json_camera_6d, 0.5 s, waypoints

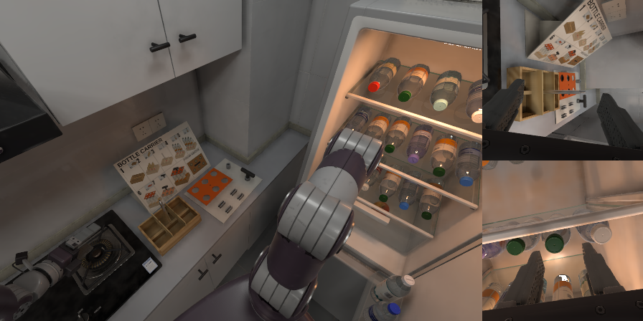R 436 -38 797, 61 -50 61, -79 -45 42, 50. L -489 254 700, 19 -33 92, 50 -78 -38, 94. Base. Head -36 46. Camera 1759, 0 -69 -72
{"right": {"position": [0.436, -0.038, 0.797], "rotation": [-0.059, 0.739, 0.671, -0.789, -0.446, 0.422], "gripper": 0.050}, "left": {"position": [-0.489, 0.254, 0.700], "rotation": [-0.846, -0.533, -0.019, 0.499, -0.777, -0.384], "gripper": 0.094}, "base": [0.000, 0.000, 0.000], "head": [-0.629, 0.803]}

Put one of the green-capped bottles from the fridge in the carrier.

{"right": {"position": [0.476, -0.058, 0.821], "rotation": [-0.060, 0.739, 0.671, -0.789, -0.446, 0.422], "gripper": 0.050}, "left": {"position": [-0.488, 0.254, 0.700], "rotation": [-0.846, -0.533, -0.019, 0.498, -0.777, -0.385], "gripper": 0.094}, "base": [0.000, 0.000, 0.000], "head": [-0.627, 0.803]}
